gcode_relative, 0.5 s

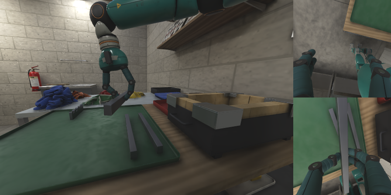R 519 -104 146, -8 -15 -99, -44 -88 17, 11, tips 0 -9 144, 12 18 146, -12 18 146. L 301 364 303, 0 0 -100, 0 -100 0, 126, tips 0 75 145, 12 -74 147, -12 -74 147. Base. Head -26 12. Camera 188 -40 208, 88 -43 -20, -43 -90 0

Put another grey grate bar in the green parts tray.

T1 G91 G1 X15.8 Y43.7 Z-83.5 A2.9 B-1.4 C14.2 S0.0
